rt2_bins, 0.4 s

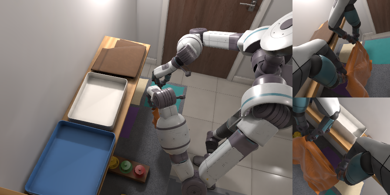R 510 -13 369, 4 0 -100, 95 30 4, 0, tips 19 49 153, 30 60 154, 6 59 153. L 514 133 381, 4 0 -100, -58 81 -2, 0, tips 21 -47 153, 30 -63 155, 6 -60 154. Base. Camera 420 898 1522, 10 -57 -82, -97 -23 4

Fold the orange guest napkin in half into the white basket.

0 93 121 80 128 156 129 255 128 128 128 128 128 128 128 128 128 94 121 80 127 155 126 255 128 128 128 128 128 128 128 128 128 128 128 128
